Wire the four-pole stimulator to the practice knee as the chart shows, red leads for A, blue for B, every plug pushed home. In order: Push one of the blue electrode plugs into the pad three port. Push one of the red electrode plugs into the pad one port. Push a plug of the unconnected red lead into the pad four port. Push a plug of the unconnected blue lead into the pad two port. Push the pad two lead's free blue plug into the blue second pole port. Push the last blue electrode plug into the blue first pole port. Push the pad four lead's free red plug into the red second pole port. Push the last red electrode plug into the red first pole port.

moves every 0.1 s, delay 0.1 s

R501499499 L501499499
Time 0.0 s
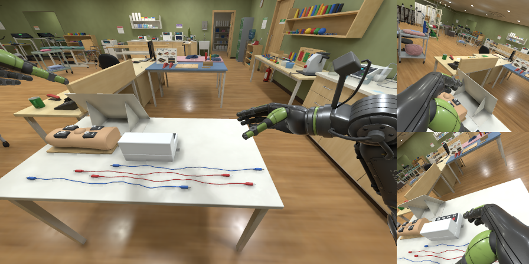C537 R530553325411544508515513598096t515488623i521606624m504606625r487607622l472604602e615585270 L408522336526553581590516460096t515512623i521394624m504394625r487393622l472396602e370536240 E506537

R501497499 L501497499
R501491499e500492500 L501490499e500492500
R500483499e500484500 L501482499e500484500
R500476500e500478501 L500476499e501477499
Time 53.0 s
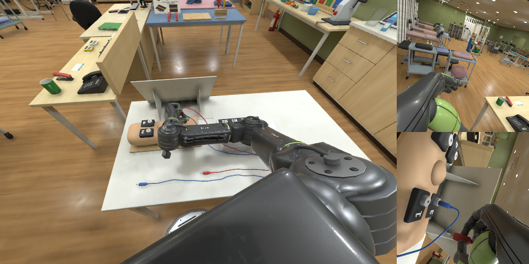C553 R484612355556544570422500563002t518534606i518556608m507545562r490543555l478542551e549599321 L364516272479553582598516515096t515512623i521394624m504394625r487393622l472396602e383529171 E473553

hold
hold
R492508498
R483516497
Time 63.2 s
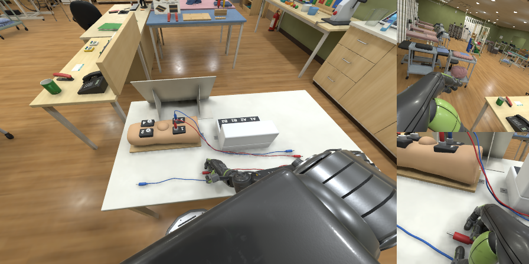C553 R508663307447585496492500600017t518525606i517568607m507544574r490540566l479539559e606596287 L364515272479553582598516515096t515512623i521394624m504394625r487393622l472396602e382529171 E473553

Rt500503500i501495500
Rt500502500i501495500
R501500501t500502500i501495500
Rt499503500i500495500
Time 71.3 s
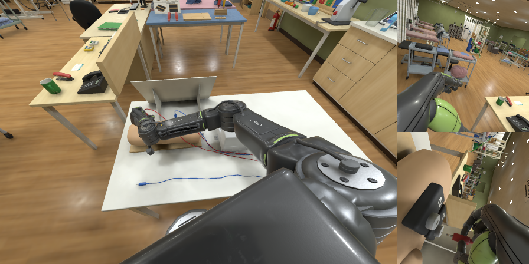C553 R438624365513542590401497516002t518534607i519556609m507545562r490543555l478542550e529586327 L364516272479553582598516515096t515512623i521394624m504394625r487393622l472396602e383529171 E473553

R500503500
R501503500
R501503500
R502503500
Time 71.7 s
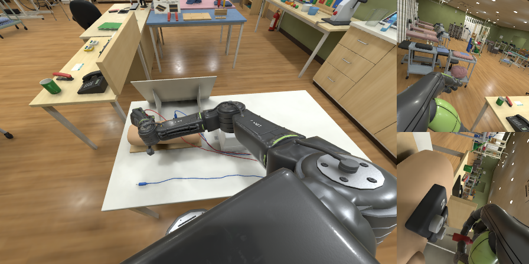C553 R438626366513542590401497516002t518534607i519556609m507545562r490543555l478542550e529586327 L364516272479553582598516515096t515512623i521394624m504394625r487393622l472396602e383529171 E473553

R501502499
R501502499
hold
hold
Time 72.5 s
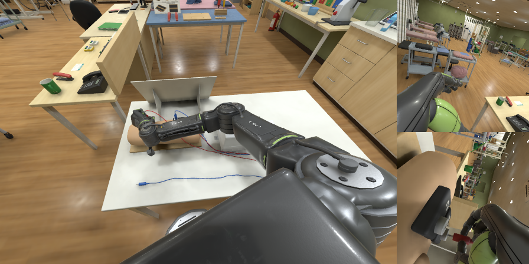C553 R438628366513542590401497516002t517534607i519556609m507545562r490543555l478542550e529587327 L364516272479553582598516515096t515512623i521394624m504394625r487393622l472396602e383529171 E473553

R504505500t502517490i502484489
R505507499t503518489i500481486
R504506500t504520488i503479486
R504505500t505522486i505478484
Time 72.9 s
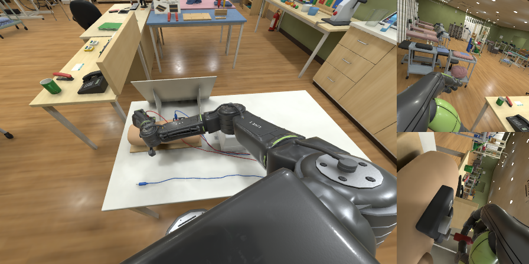C553 R438629366513543590401496516001t517534606i519556608m507545563r490544556l478542551e530588327 L364516272479553582598516515096t515512623i521394624m504394625r487393622l472396602e383529171 E473553

Rt505523485i506477483
R503505500
hold
hold
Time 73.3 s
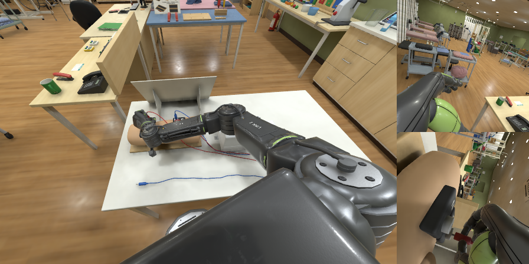C553 R438629366513542590401496516001t517535606i518556608m507545563r490544556l478542551e530588327 L364516272479553582598516515096t515512623i521394624m504394625r487393622l472396602e383529171 E473553

R503506500
R502507501
R503508501
R503508500
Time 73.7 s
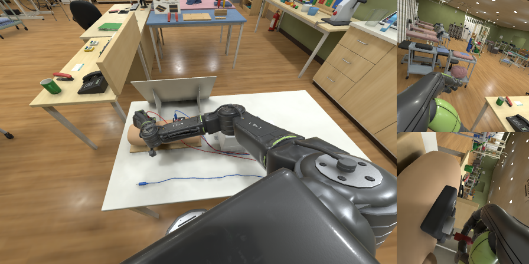C553 R438630366512542590401496516001t517535606i518556609m507545563r490544556l478542551e529589327 L364516273479553582598516515096t515512623i521394624m504394625r487393622l472396602e383529171 E473553

R504509500
hold
hold
R503506500
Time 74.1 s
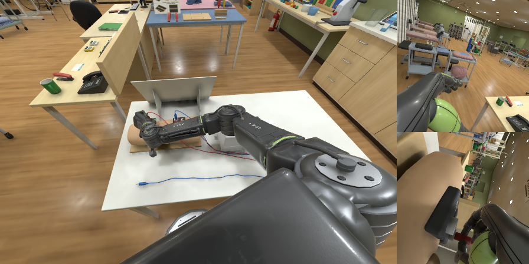C553 R438631366512542590401496516001t517535606i518557609m507545563r490544556l478542551e530589326 L364516273479553582598516515096t515512623i521394624m504394625r487393622l472396602e383529171 E473553

hold
hold
R502501501
R500498501
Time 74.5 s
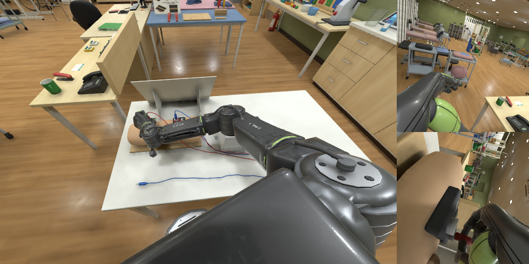C553 R438631366512542590401496516001t517535606i518557609m507545563r490544556l478542551e530589326 L364516273479553582598516515096t515512623i521394624m504394625r487393622l472396602e383529171 E473553

R500497501
R500497501
R501500501
R501503500
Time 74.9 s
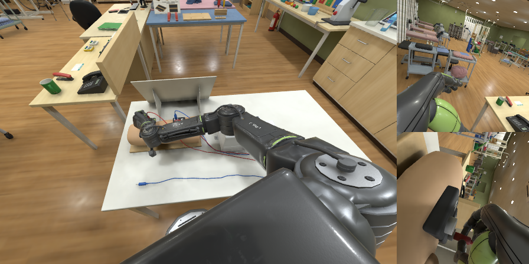C553 R438630366513543590401497516001t518535606i518556609m507545563r490544556l478542551e529589326 L364516272479553582598516515096t515512623i521394624m504394625r487393622l472396602e383529171 E473553

R502504500
R502506500
hold
hold
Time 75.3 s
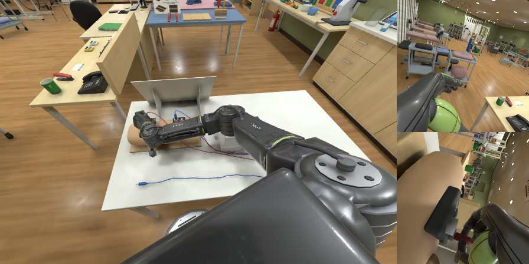C553 R438631366513542590401496516001t517535606i518556609m507545563r490544556l478542551e529589326 L364516273479553582598516515096t515512623i521394624m504394625r487393622l472396602e383529171 E473553

R502504500t503517490i504481488
R502502500t501506497i501493496
R502501500t500499500i500501500
R502499500t500496501i499503500
R502497499t501495501i500504500
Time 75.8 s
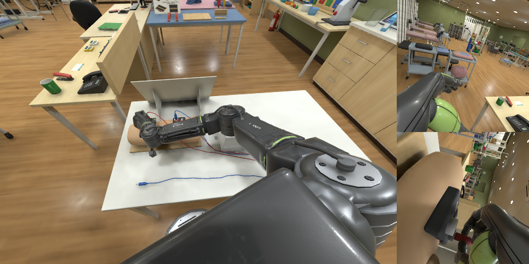C553 R438631366513543590401496516003t516534606i518558609m507545563r490544556l478542551e529589326 L364516273479553582598516515096t515512623i521394624m504394625r487393622l472396602e383529171 E473553

R502494497t500488500i499514498m500499505r500498504l501498503
R501489492t500490500i499514498m500499506r500499503l500499503e498494503
R500484487499500501500t500495500i499508499m500500506r500498507l501498505
R504481486492500502500i499501500m499500506r500499504
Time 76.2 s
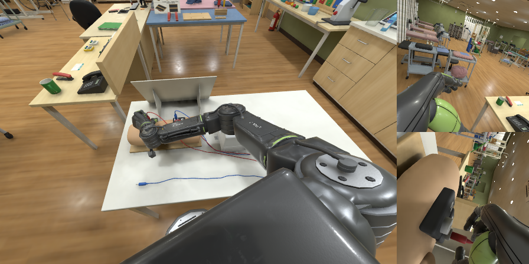C553 R438627363512543589401496516021t517522607i517572607m507544569r490542560l478540554e530587327 L364515272479553582598516515096t515512623i521394624m504394625r487393622l472396602e383529170 E473553

R511480485482500503500t500501500m499499505r500500504l500500502
R518484480473501505500i500499500r500500502l500500502
R523490473467502505500i500499500m500500502r500500502
R521496467465505504500e518494505
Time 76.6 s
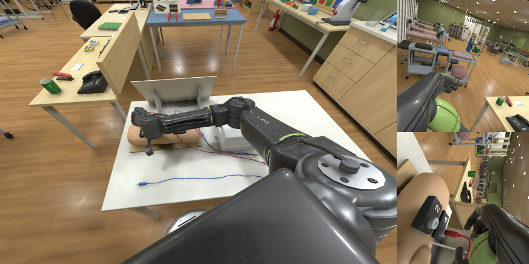C553 R445622353510573568402497518019t517523607i517571607m506543574r490541564l478540558e539583330 L364515272479553582598516515096t515512623i521394624m504394625r487393622l472396602e383529171 E473553

R516500463465509504500r500500502l500500502e509498502
R509504461467514503500r500499501
R504507458469518503500r500499501l501500501
R500509456473521505500
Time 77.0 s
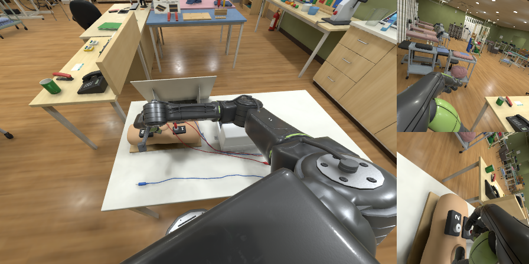C553 R449624338513595529406503534019t517523607i517570607m506544574r490541566l478539559e541584330 L364515272479553582598516515096t515512623i521394624m504394625r487393622l472396602e383529171 E473553

R498512456477525506500
R498515457482528508500
R498517458486529510500
R499520458489530512500
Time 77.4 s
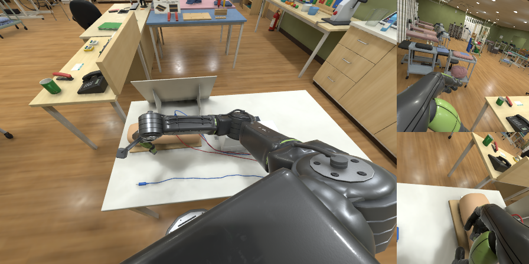C553 R447631315503600491428509568019t517523607i517570607m506544574r490540566l479539559e537598322 L364515272479553582598516515096t515512623i521394624m504394625r487393622l472396602e383529171 E473553

R501523459492531515500
R503527461495531517500
R505529464496530518500e512537459
R506531469497527519500e516532458
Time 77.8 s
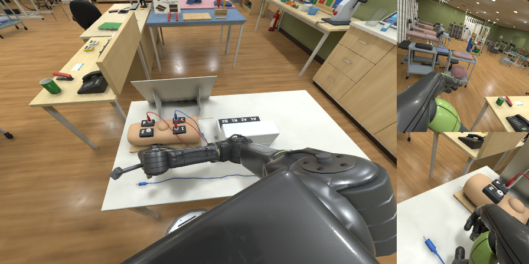C553 R447640300477596485459504591019t517523607i517570607m506544574r490540566l479539559e538611310 L364515272479553582598516515096t515512623i521394624m504394625r487393622l472396602e383529171 E473553

R505531474499524519500e518527458
R503526483500518515500e513519466
R500519490500512511500e508512477
R500510496500506506500
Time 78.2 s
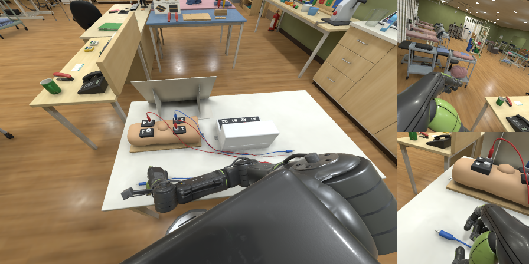C553 R446652291449586495490500600019t517523607i517570607m506544574r490540566l479539559e546624292 L364515273479553582598516515096t515512623i521394624m504394625r487393622l472396602e383529171 E473553

hold
R501500501
hold
R500500501
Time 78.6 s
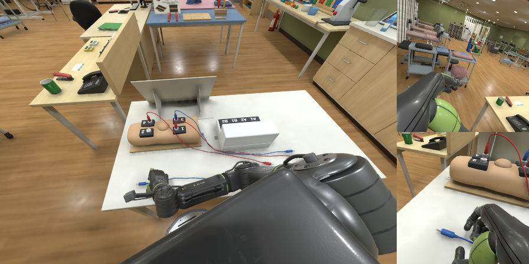C553 R446653291447585496492500600019t517523607i517570607m506544574r490540566l479539559e546624290 L364515273479553582598516515096t515512623i521394624m504394625r487393622l472396602e383529171 E473553

R494504504500501500500
R488509508
R484513510500501501500
R483514510499501501500
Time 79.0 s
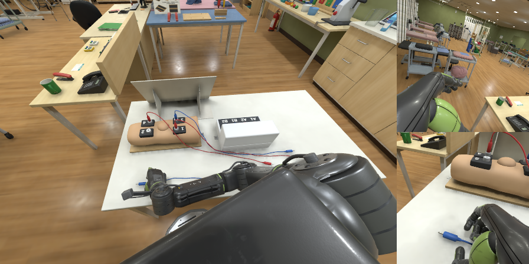C553 R442657294447585497493500600019t517523607i517570607m506544574r490540566l479539559e543624290 L364515273479553582598516515096t515512623i521394624m504394625r487393622l472396602e383529171 E473553

R487513506500501500500
R491512502
R495511499e494500499
R498508499
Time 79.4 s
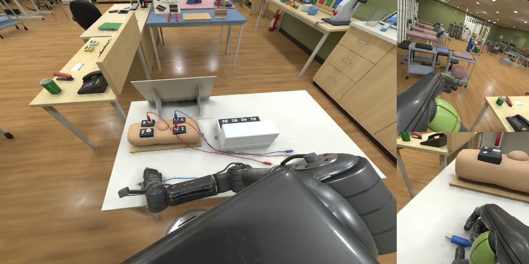C553 R437663295447585497494500600019t517523606i517570607m506544574r490540566l479539559e538624289 L364516273479553582598516515096t515512623i521394624m504394625r487393622l472396602e383529171 E473553

R501504500
hold
hold
Rt499500501
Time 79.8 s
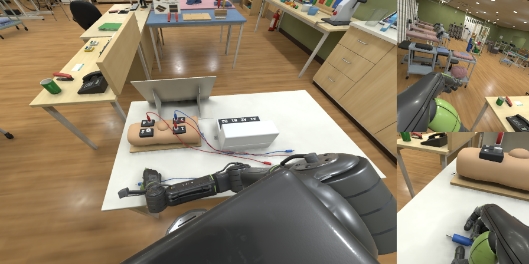C553 R436663295447585497494500600018t517524606i517570607m506544574r490540566l479539559e538624289 L364515273479553582598516515096t515512623i521394624m504394625r487393622l472396602e383529171 E473553

Rt500505501i501496501
R501501498
R501500497i501495500
R501500498i500495500
Ri500495500
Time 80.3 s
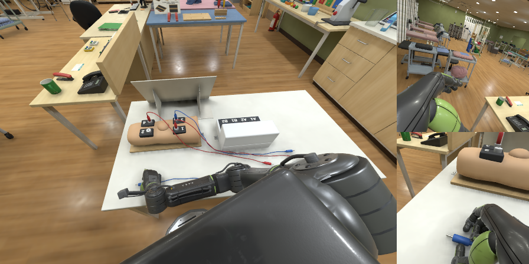C553 R436663294447585497494500600012t518528606i518565608m506544574r490540566l479539559e538624289 L364515273479553582598516515096t515512623i521394624m504394625r487393622l472396602e383529171 E473553

Rt500501500i500495500
Rt500503500i501495500
Rt500504500i501495500
Rt499504500i500495500
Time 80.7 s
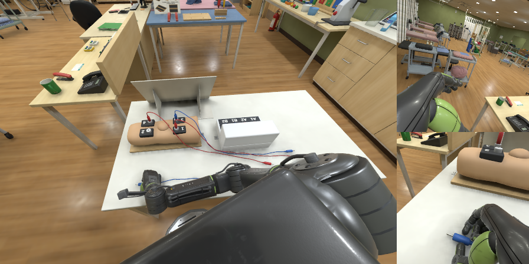C553 R436663294447585497494500600006t518530606i518559608m506544574r490540566l479539559e538625289 L364515273479553582598516515096t515512623i521394624m504394625r487393622l472396602e383529171 E473553

Rt499504500i500495500
Rt499502499i500497499
R502500500t500507497i501493496m500500497r500500498l500500498
Rt501511494i502489493r500500497
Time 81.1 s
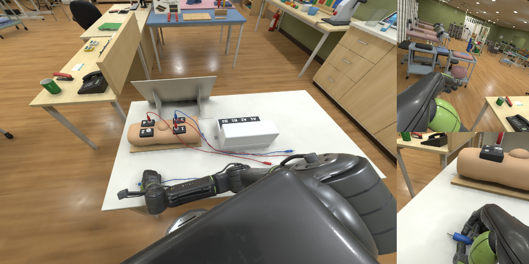C553 R436663294447585497494500600003t518532607i518557609m506544574r490540566l479539559e538625289 L364515273479553582598516515096t515512623i521394624m504394625r487393622l472396602e383529171 E473553

Rt501512494i502488493m500500497l501500497
Rt501508497i502492496m500500497r500500497
Rt500504498i500494497m500500497r500500497l501500498
Rt500505498m500500497l500500498
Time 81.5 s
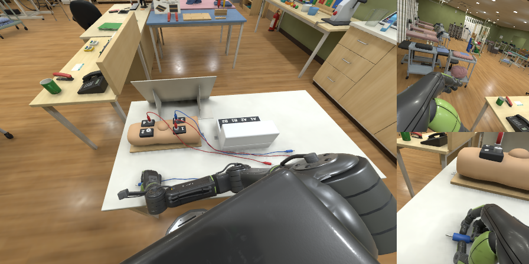C553 R437663294447585497494500600002t518534606i523556608m506544570r490540563l479540556e538625289 L364515273479553582598516515096t515512623i521394624m504394625r487393622l472396602e383529171 E473553

Rt501507497i500492496m500500497r500500497l500500498
Rt500505497i501493497m500500497l500500498
Rt501508496i502491496m500500497r500501497l500501498
R501498500t501512494i502487493l500501498
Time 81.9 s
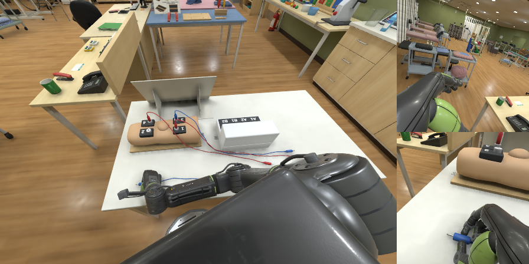C553 R437663294447585497494500600002t517534606i519557608m506544566r490540559l479540553e538625289 L364515273479553582598516515096t515512623i521394624m504394625r487393622l472396602e383529171 E473553

R501496500t502514492i503485491m500501498
R500491500t501510495i501489494m500501498r500501499l500501499
R500486499t501508496i500492495l500501499
R500480499r499501499
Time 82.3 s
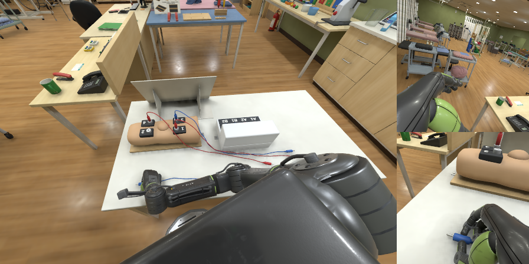C553 R437661294447585497494500600002t517534606i519556608m506545563r490541557l478541552e538624289 L364515273479553582598516515096t515512623i521394624m504394625r487393622l472396602e383529171 E473553

R500475499500499500500r499501499
R497472498503495497500e490494510
R494469496507491495500e484491514
R490462493511487492500e477487516
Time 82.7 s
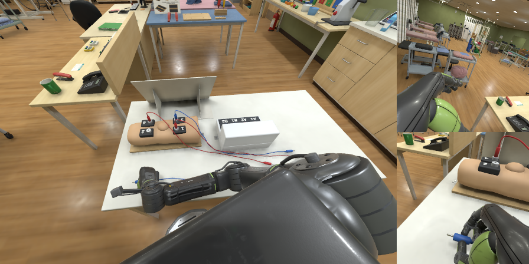C553 R436650294450586498489497599002t517534606i518556608m506545563r490542556l478542551e534622293 L364515273479553582598516515096t515512623i521394624m504394625r487393622l472396602e383529171 E473553

R487456491514483490500e471484517
R487455492516482490500e469481518
R489459493517482489500e471478519
R492462497518482489500
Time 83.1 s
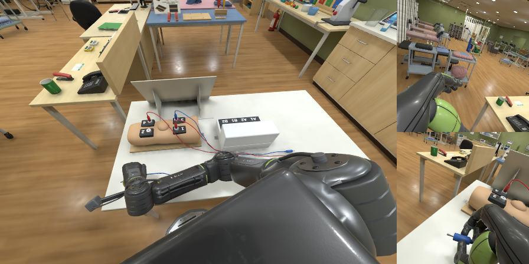C553 R431635291460592505468481593002t517534606i518556608m506545563r490542556l478542551e525617298 L364516273479553582598516515096t515512623i521394624m504394625r487393622l472396602e383529171 E473553

R495466500519481489500
R498472505519482489500
R500475509519483489500
R502479515520485488500
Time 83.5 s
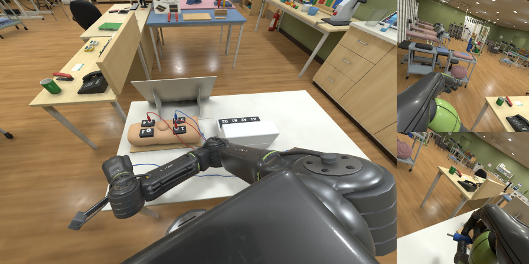C553 R429620292474593525437464569002t517534606i518556608m506545563r490542556l478542551e516604310 L364516273479553582598516515096t515512623i521394624m504394625r487393622l472396602e383529171 E473553

R503482520520485488500e498470526
R504485526520486488500e503469527
R504488530520487487500e507470525
R504490535520487487500
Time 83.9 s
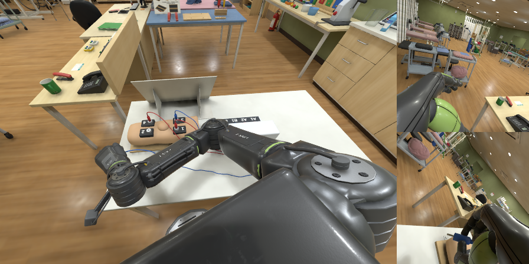C553 R430613303483586548418461541002t517534606i518556608m506545563r490542556l478542551e517591321 L364515273479553582598516515096t515512623i521394624m504394625r487393622l472396602e384529171 E473553

R504492539519488487500
R503494542519489487500t502509495i502491495r500501499
R501495544519489486500e513471517
R500497547518490486500t502511494i502489494e511470515
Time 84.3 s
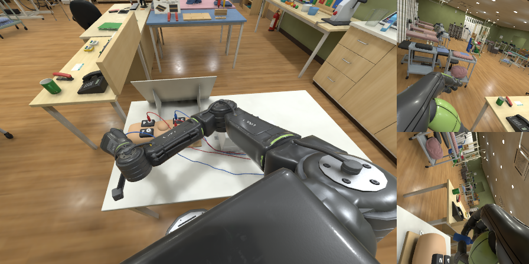C553 R431610321489571570406471515002t517534606i519556608m506545563r490543556l478542551e523579329 L364516272479553582598516515096t515512623i521394624m504394625r487393622l472396602e383529171 E473553

R499498549517490486500t501512494i502488493e511474512
R498501546516491487500t502514493i503486492e507479508
R497502540515492488500t502515491i503485490
R498505527511493490500t503517490i503483489
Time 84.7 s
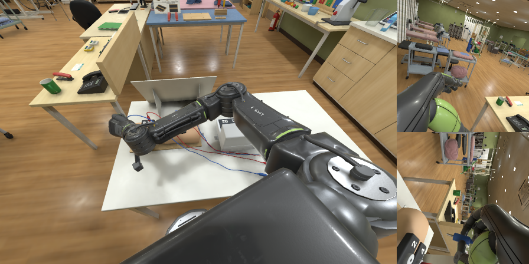C553 R430610340492555583401488498002t517534606i519556608m506545563r490543556l478542551e527571332 L364516272479553582598516515096t515512623i521394624m504394625r487393622l472396602e383529171 E473553

R499506515508495493500
R500503506t502515491i503485490
R501500501t501511495i502489494
R502499500500500500500t501508496i502492495
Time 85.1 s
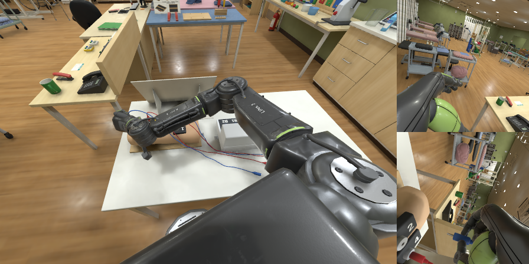C553 R429612348491545589401500490002t518534606i519556608m506545563r490543556l478542551e527568333 L364516272479553582598516515096t515512623i521394624m504394625r487393622l472396602e383529171 E473553

hold
hold
hold
hold
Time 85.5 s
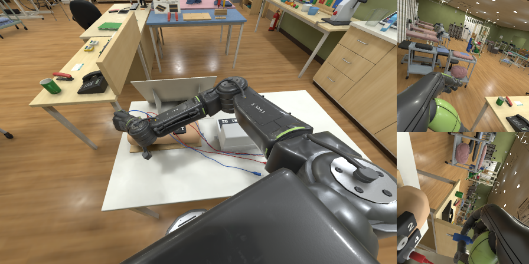C553 R429612348491545589401500490002t518534606i519556608m506545563r490543556l478542551e527568333 L364516272479553582598516515096t515512623i521394624m504394625r487393622l472396602e383529171 E473553

hold
hold
R510508501
R519517503500500501500
